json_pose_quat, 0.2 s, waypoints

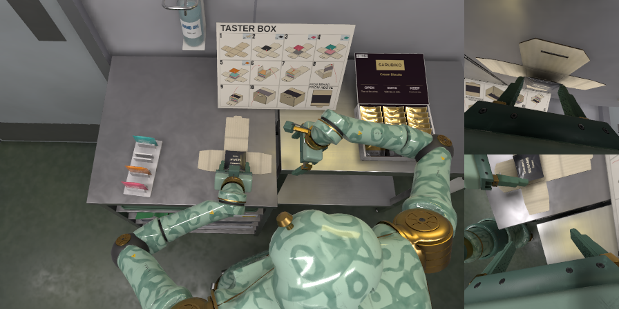R 395 -171 961, 11 23 -97, 91 -41 0, 110. L 453 8 881, 68 -31 -67, 42 91 1, 70. Base. Camera 117 144 1934, 33 -13 -93, -35 -94 0
{"right": {"position": [0.395, -0.171, 0.961], "rotation": [0.069, -0.833, -0.538, -0.110], "gripper": 0.110}, "left": {"position": [0.453, 0.008, 0.881], "rotation": [0.398, 0.199, 0.891, -0.085], "gripper": 0.070}, "base": [0.000, 0.000, 0.000]}

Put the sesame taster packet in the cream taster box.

{"right": {"rotation": [0.066, -0.835, -0.535, -0.107]}, "left": {"position": [0.453, 0.008, 0.871], "rotation": [0.399, 0.199, 0.891, -0.086], "gripper": 0.068}, "base": [0.000, 0.000, 0.001]}
